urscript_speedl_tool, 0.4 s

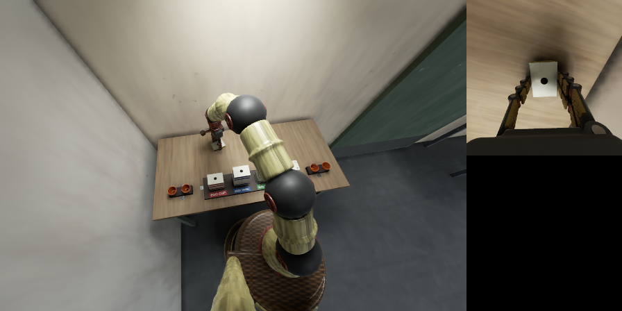R -100 876 578, 0 100 0, -47 0 88, 57. Camera 1722, 0 87 49, 100 0 0

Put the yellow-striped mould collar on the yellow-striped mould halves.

speedl(in_tool([-0.061, -0.087, -0.114, 0.00, 0.00, 0.08]), a=5)
rq_move(160)
